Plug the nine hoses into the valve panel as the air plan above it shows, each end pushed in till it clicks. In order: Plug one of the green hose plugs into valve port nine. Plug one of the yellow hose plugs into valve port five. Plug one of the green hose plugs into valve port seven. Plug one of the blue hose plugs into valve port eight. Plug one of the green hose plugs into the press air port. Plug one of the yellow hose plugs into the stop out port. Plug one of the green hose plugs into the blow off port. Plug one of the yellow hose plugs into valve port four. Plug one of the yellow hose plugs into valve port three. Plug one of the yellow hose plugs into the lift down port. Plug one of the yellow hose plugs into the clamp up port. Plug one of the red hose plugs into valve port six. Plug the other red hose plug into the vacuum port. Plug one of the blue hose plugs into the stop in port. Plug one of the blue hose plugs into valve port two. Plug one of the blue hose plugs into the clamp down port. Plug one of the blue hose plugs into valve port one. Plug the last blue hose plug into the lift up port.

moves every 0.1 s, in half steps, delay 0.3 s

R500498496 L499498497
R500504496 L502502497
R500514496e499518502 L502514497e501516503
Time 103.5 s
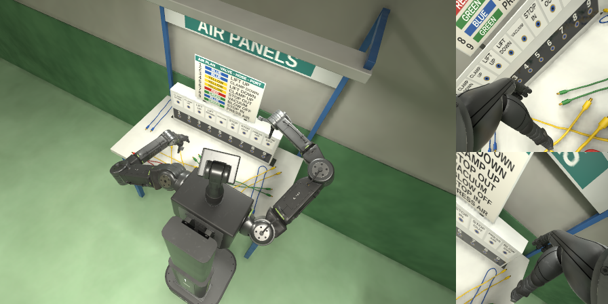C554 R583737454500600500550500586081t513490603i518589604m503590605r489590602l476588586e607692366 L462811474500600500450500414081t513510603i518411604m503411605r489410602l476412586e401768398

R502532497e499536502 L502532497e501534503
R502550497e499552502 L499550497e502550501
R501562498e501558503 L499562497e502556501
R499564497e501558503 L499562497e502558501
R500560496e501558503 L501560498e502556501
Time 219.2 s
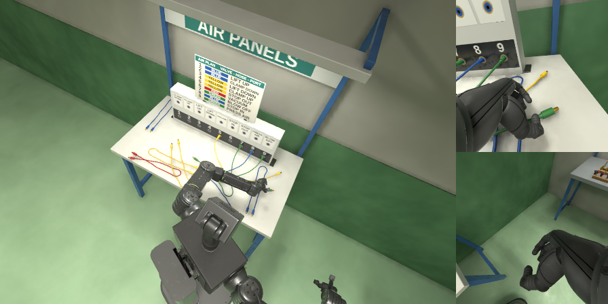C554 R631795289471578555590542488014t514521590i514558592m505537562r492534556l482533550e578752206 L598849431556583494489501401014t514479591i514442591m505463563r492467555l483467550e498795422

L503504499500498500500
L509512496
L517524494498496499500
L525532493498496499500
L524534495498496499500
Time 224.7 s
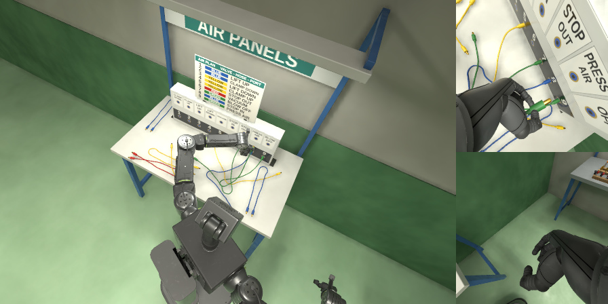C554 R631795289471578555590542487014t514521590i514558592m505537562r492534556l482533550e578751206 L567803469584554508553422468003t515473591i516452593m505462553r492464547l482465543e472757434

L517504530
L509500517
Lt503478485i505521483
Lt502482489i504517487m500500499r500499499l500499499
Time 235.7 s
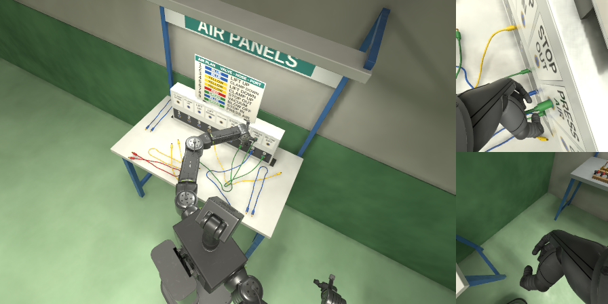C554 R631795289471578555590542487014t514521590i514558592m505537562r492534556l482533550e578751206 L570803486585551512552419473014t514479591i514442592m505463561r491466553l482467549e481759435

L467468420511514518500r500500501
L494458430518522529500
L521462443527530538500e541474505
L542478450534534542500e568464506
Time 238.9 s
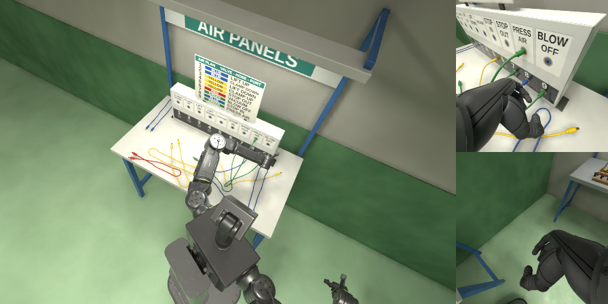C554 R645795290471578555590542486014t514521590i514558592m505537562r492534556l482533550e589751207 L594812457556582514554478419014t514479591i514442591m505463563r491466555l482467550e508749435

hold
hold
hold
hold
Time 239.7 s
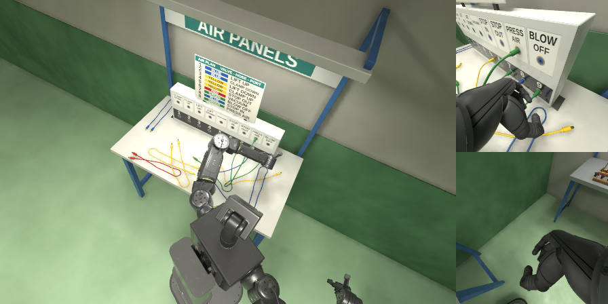C554 R647795290472578555590542486014t514521590i514558592m505537562r492534556l482533550e592751207 L596812457556582514554478419014t514479591i514442591m505463563r491466555l482467550e512749436

hold
hold
L501512498502502501500
L507530499505504503500
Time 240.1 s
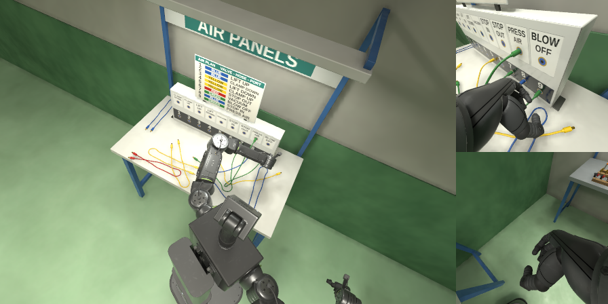C554 R646795290472578555590542486014t514521590i514558592m505537562r492534556l482533550e591751207 L595812457556582514554477419014t514479591i514442591m505463563r491466555l482467550e512749436

L522562498509506505500
L535586499513510505500
L548604500517512507500e578554475
L556608502518512508500e583560466
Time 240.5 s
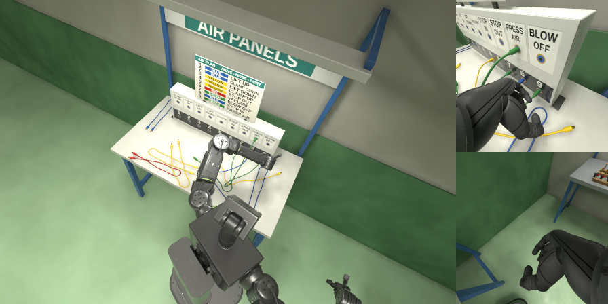C554 R646795290472578555590542486014t514521590i514558592m505537562r492534556l482533550e591751207 L596815457555582515553479418014t514479591i514442591m505463563r491466555l482467550e513750435

L560602504517512507500e590562459
L558590503516512504500e572572458
L555578504514510503500e559576455
L550566505514508503500
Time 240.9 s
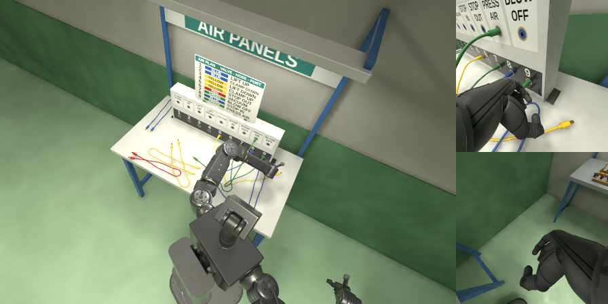C554 R646795290472578555590542486014t514521590i514558592m505537562r492534556l482533550e591751207 L605832457552583519548489413014t514479591i514442591m505463563r491466555l482467550e524759432

L537550504510506503500
L526534503508504502500
L512518502
L504508500
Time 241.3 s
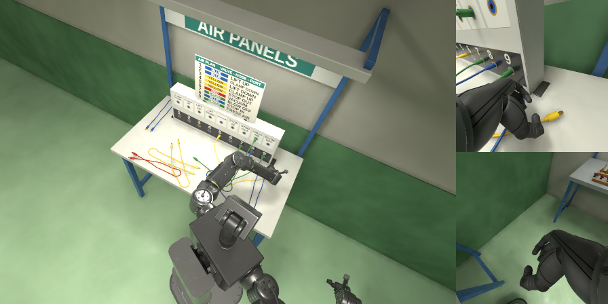C554 R646795290472578555590542486014t514521590i514558592m505537562r492534556l482533550e591751207 L613844458551583522544497410014t514479591i514442591m505463563r491466555l482467550e536771425

hold
hold
hold
L502504501
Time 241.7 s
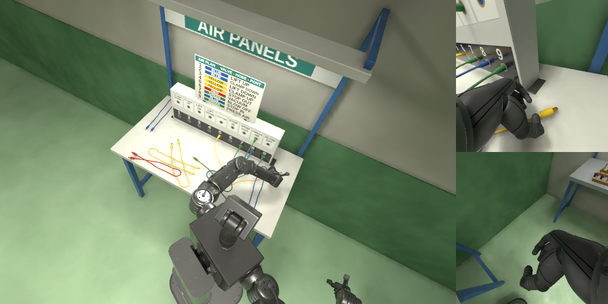C554 R646795290472578555590542486014t514521590i514558592m505537562r492534556l482533550e591751207 L617849459550583524542500409014t514479591i514442591m505463563r491466555l482467550e540775421

L507512504
L516524509
L521532512
L522534510
L517534507501498498500
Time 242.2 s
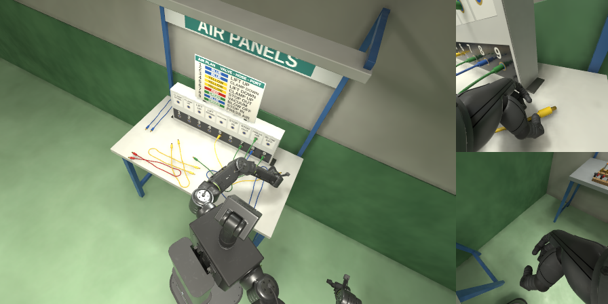C554 R646795290472578555590542486014t514521590i514558592m505537562r492534556l482533550e591751207 L618850459551583524542500409014t514479591i514442591m505463563r491466555l482467550e541776420

L509526505
L503516502
L499508502
hold
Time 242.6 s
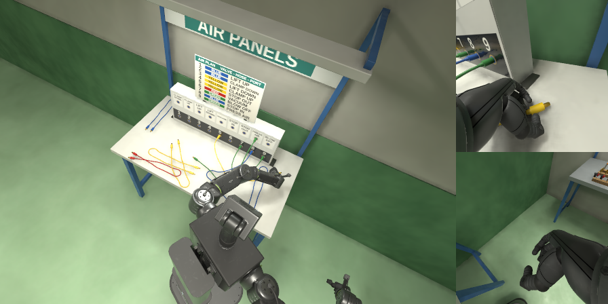C554 R646795290472578555590542486014t514521590i514558592m505537562r492534556l482533550e591751207 L622856461551583524543500410014t514479591i514442591m505463563r491466555l482467550e545782413

hold
Lt500498500i500503500
Lt500495500i500505500
hold
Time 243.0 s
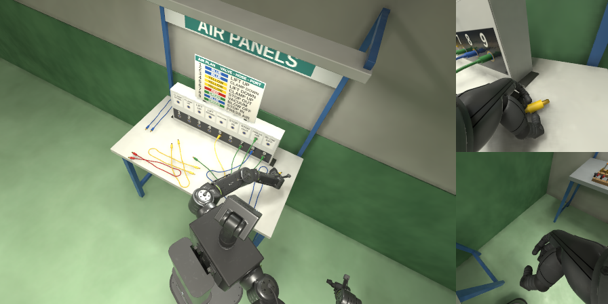C554 R646795290472578556590542486014t514521590i514558592m505537562r492534556l482533550e591751207 L622858461551583524543500410014t514479591i514442591m505463562r491466555l482467550e547785410

Li500505500
Li500505500
Lt500499500i500505500
Lt500498500i500499500
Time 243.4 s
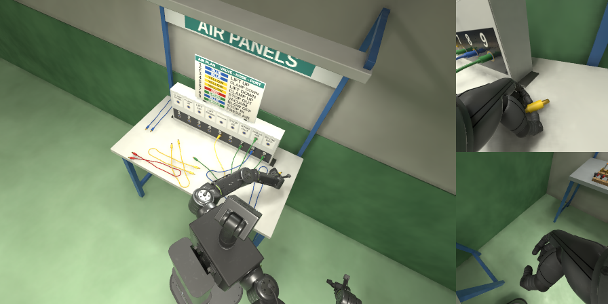C554 R646795290472578556590542486014t514521590i514558592m505537562r492534556l482533550e591751207 L622858461551583524543500410008t514475591i515446592m505463562r491466555l482467550e547785410

Lt501498498i501504498
Lt502488494i503513493m500500498r500500498l500500498
Lt502481489i504520487m500500497
L497496501t503478487i503521485r500500497
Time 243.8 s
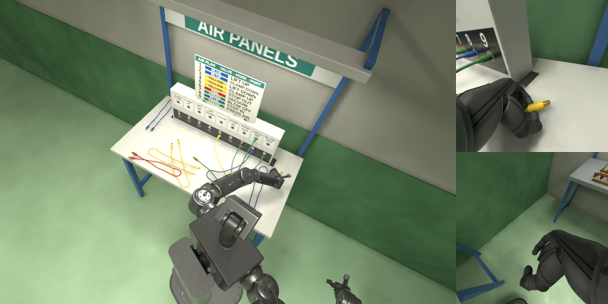C554 R646795290472578556590542486014t514521590i514558592m505537562r492534556l482533550e591751207 L622858461551583524543500410005t514474591i515448592m505463562r491466555l482467550e547785410

L496488500m500500497l501500498
L496474500t503482490i502517489r500500498
L496458500t503486493i503513492m500500497r500500498l501500498
L498444499t502490495i502511495r500500498l500500498
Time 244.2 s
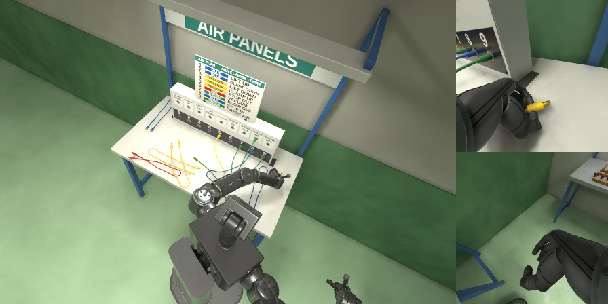C554 R646795290472578555590542486014t514521590i514558592m505537562r492534556l482533550e591751207 L622858461551583524543500410003t513473590i516452591m505463559r491466553l482467548e547785410

L497446501t502489494i502512494m500500497r500500498
L498456499t503486493i503514492r500500498l500500498
L498472499t503484491i503516489m500500498r500499498
Lm500499498l500499498
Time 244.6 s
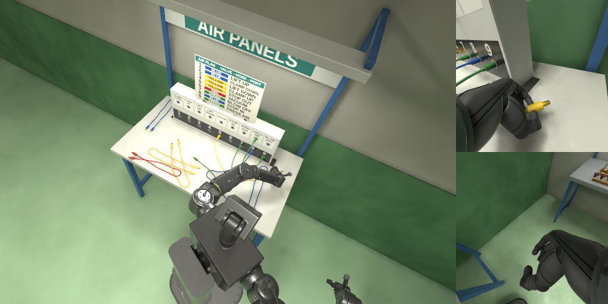C554 R646795290472578556590542486014t514521590i514558592m505537562r492534556l482533550e591751207 L622851461551583525543500410003t514473590i515452592m505463556r492466551l482467546e545781414

Li503515490r500499499
Lr500499499
hold
hold
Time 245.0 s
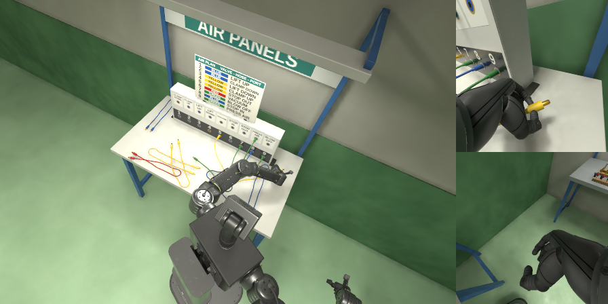C554 R646795290472578556590542486014t514521590i514558592m505537562r492534556l482533550e591751207 L622847461551583524543500410003t514473590i515452592m505463553r492466548l482466544e544777417

hold
L495486497497498498500
L490468494492496498500r500499499l500499500
L481438489487490495500
L473414487482484492500t503483491i504516489e465440542
L461396487478480490500t503481489i504518487e450430548
L450388490476480489500t503479487i504520485e440428549
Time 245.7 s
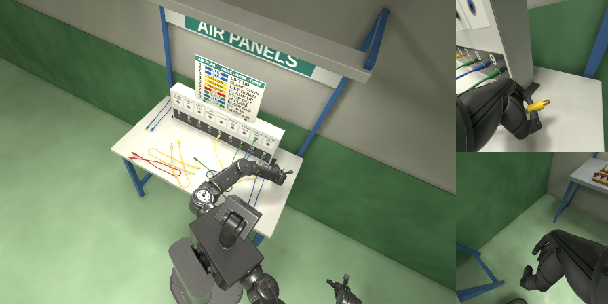C554 R646795290472578555590542486014t514521590i514558592m505537562r492534556l482533550e591751207 L622845460551583524544499410003t514473590i515452592m505462553r492465547l482466543e543776419

L440386496475480488500t504478486i505520484e427436548
Re503500502 L430390502475480488500e423432544
L422396509475478488500e420422536
L414404514476478486500e415410528
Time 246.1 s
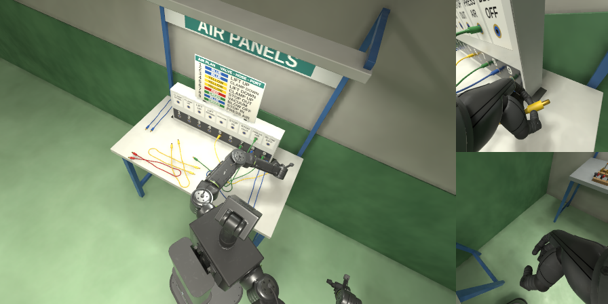C554 R646795290472578556590542486014t514521590i514558592m505537562r492534556l482533550e591751207 L616829458554582520552486416003t514473590i516452592m505462553r492464547l482465543e534765427

L407412519476478486500e409418523
L399420524477480485500e394444521
L394430530477480485500e385468518
L389440534478480483500e380488513
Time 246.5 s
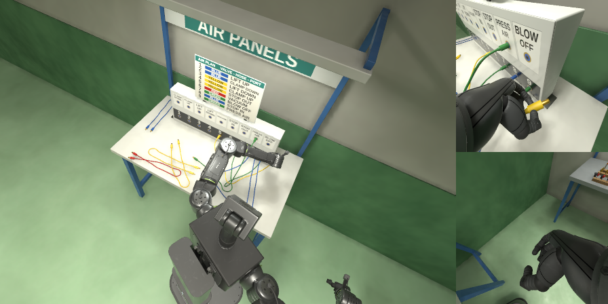C554 R646795290472578556590542486014t514521590i514558592m505537562r492534556l482533550e591751207 L605811459558580515560471426003t514472590i515452591m505462553r492464547l482465543e520752433

L384452538478480483500e377500507
L382466542479480484500
L381480545480480482500
L380496547481480480500
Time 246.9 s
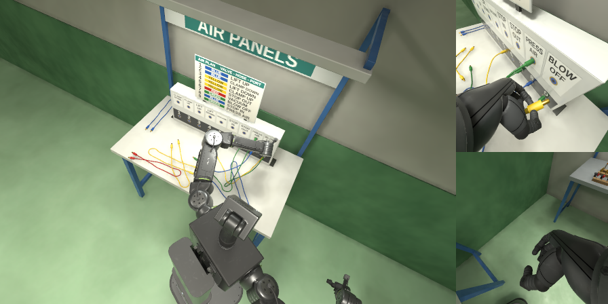C554 R646795290472578556590542486014t514521590i514558592m505537562r492534556l482533550e591751207 L588799463564576513564456438003t514472590i515452591m505462553r492464547l482465543e501744436

L381516548481480480500
L388532547483480481500
L403546546485482482500
L419556546488484484500
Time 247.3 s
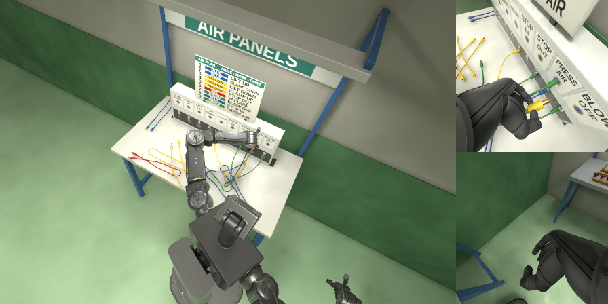C554 R646795290472578556590542486014t514521590i514558592m505537562r492534556l482533550e591751207 L568794471571570512565442451003t514472590i515452591m505462553r492464547l482465543e480748436

L449550550492488489500
L479540554496492491500
L505524556
L519514556
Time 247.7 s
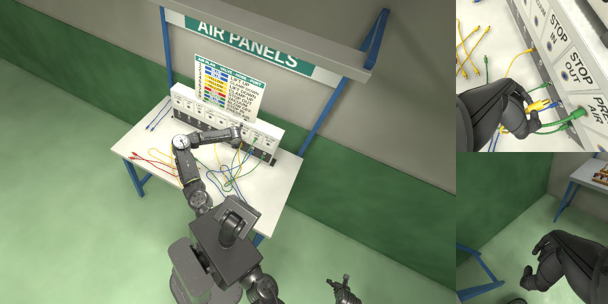C554 R646795290472578555590542486014t514521590i514558592m505537562r492534556l482533550e592751207 L551801479577563514563431464003t515472590i515452591m505462553r492464547l482465543e465754432

L521506544500500500500
L516502532
L509500517
hold
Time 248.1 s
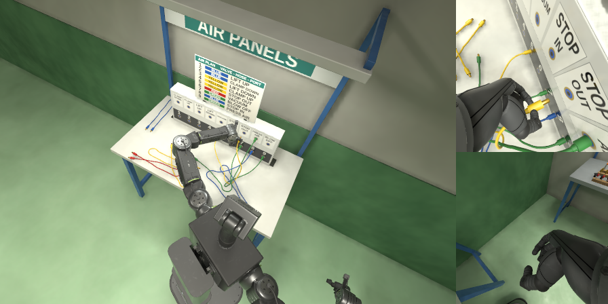C554 R646795290472578555590542486014t514521590i514558592m505537562r492534556l482533550e592751207 L550807488579560515561428468003t515472590i515452591m505462553r492464547l482465543e468755433

Lt502479487i505521484
hold
hold
hold
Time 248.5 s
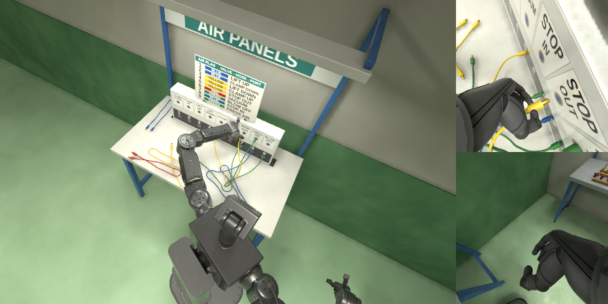C554 R646795290472578555590542486014t514521590i514558592m505537562r492534556l482533550e591751207 L552807493579560515561428468003t515472590i515452591m505462553r492464547l482465543e472754434

hold
L499498497
hold
hold
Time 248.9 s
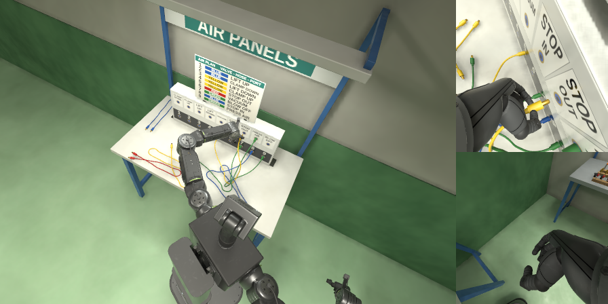C554 R646795290472578555590542486014t514521590i514558592m505537562r492534556l482533550e592751207 L552807493579560515561428468003t514472590i515452591m505462553r492464547l482465543e472754434

L502498501
L505496503
L506496506
L507496508
L506498510
L506498510
L504498509
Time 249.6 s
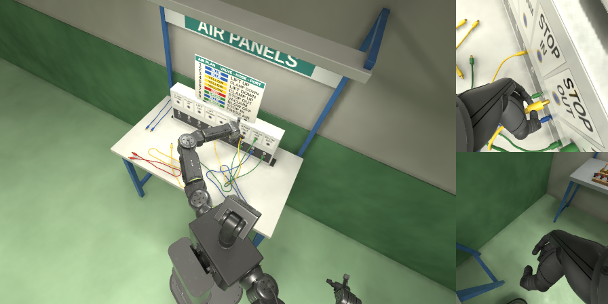C554 R646795290472578555590542486014t514521590i514558592m505537562r492534556l482533550e592751207 L553807493579560515561428468003t514472590i515452591m505462553r492464547l482465543e473754434

L504498509
L504498509
hold
hold
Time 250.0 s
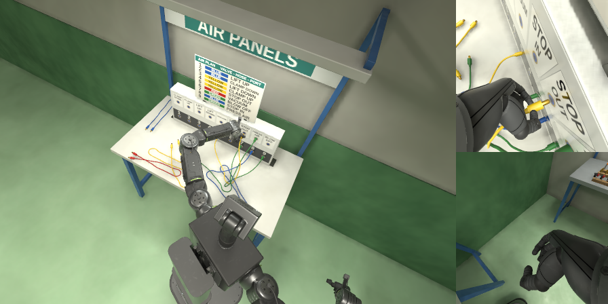C554 R646795290472578555590542486014t514521590i514558592m505537562r492534556l482533550e592751207 L554807495579560515561428468003t514472590i515452591m505462553r492464547l482465543e475754435

hold
hold
hold
hold
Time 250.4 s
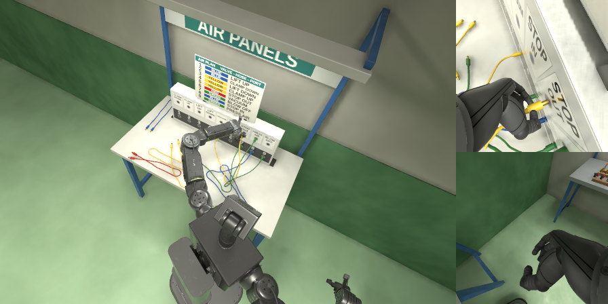C554 R646795290472578555590542486014t514521590i514558592m505537562r492534556l482533550e591751207 L555807497579560515561428468003t514472590i515452592m505462553r492464547l482465543e477754435

hold
hold
hold
hold
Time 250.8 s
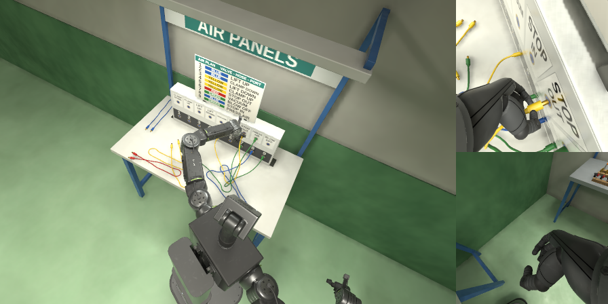C554 R646795290472578555590542486014t514521590i514558592m505537562r492534556l482533550e592751207 L555807497579560515561428468003t513472590i515452592m505462553r492464547l482465543e477754435

hold
hold
hold
hold
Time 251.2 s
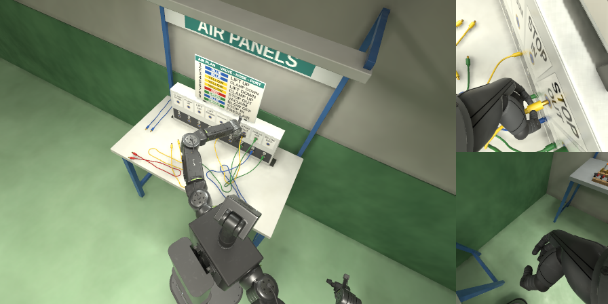C554 R646795290472578555590542486014t514521590i514558592m505537562r492534556l482533550e592751207 L555807497579560515561428468003t513472590i515452592m505462553r492464547l482465543e477754435

hold
hold
hold
hold
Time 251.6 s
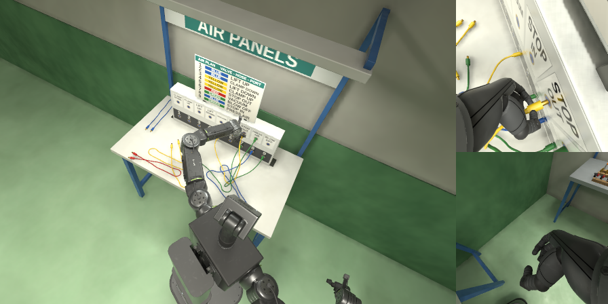C554 R646795290472578555590542486014t514521590i514558592m505537562r492534556l482533550e592751207 L555807497579560515561428468003t513472590i515452592m505462553r492464547l482465543e477754435

hold
hold
hold
hold
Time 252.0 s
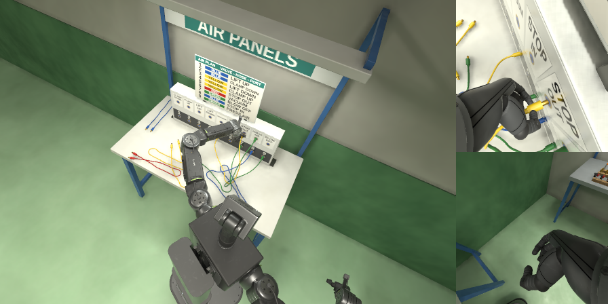C554 R646795290472578555590542486014t514521590i514558592m505537562r492534556l482533550e592751207 L555807497579560515561428468003t513472590i515452592m505462553r492464547l482465543e477754435

L499494502
L498492503
L499490506
L501490507t505480488i505521482
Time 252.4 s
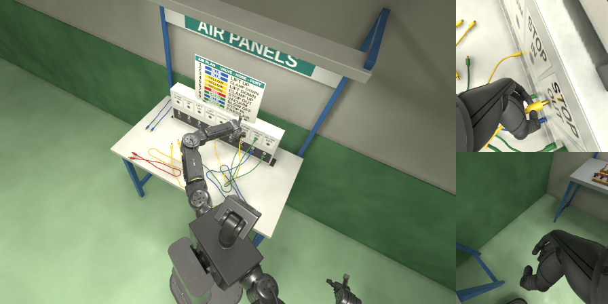C554 R646795290472578555590542486014t514521590i514558592m505537562r492534556l482533550e591751207 L555807497579560515561428468003t513472590i515452592m505462553r492464547l482465543e477754435

L502492508
L504492509
hold
hold
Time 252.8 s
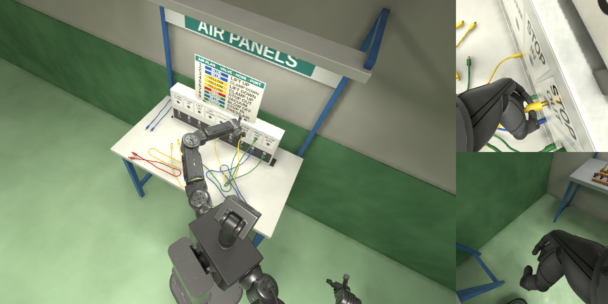C554 R646795290472578555590542486014t514521590i514558592m505537562r492534556l482533550e592751207 L555806497578560515562428468002t512471589i515451592m505462553r492464547l482465543e477754435

hold
hold
L501496498t505482490i505520484
L502498497t502491496i502511494
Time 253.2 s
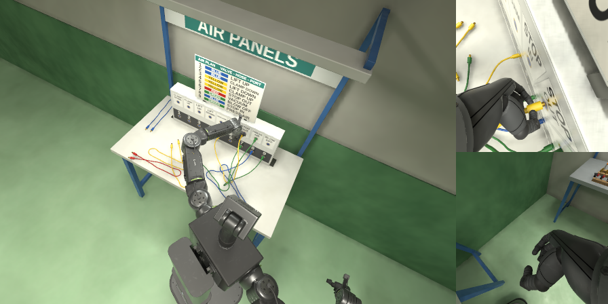C554 R646795290472578555590542486014t514521590i514558592m505537562r492534556l482533550e592751207 L555806498578560515561428468002t513472590i515451592m505462553r492464547l482465543e478754436

L500498491t499500500i500501500
L497500485t499501500i500499500
L493500480t499501499i500499499
L490500476t500502499i500499499
